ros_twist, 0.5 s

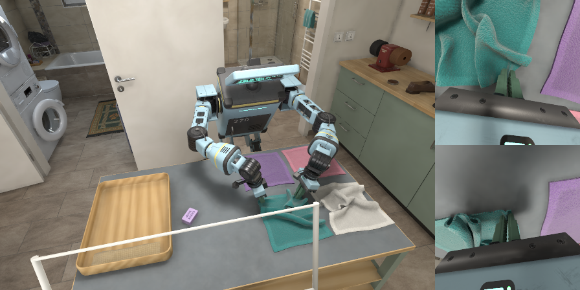R 648 -102 17, 1 31 -95, -100 -1 -1, 5. L 663 66 17, 0 -31 -95, -100 1 0, 5. Base. Camera 1370 -410 910, -79 13 -60, 19 98 -4

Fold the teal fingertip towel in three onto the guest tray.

right_twist: {linear: {x: 0.000, y: 0.000, z: 0.017}, angular: {x: 0.00, y: 0.00, z: 0.00}}
right_gripper: {position: 0.007}
left_twist: {linear: {x: -0.002, y: 0.000, z: 0.014}, angular: {x: -0.01, y: 0.00, z: 0.02}}
left_gripper: {position: 0.007}
cmd_vel: {linear: {x: 0.000, y: 0.000}, angular: {z: 0.000}}
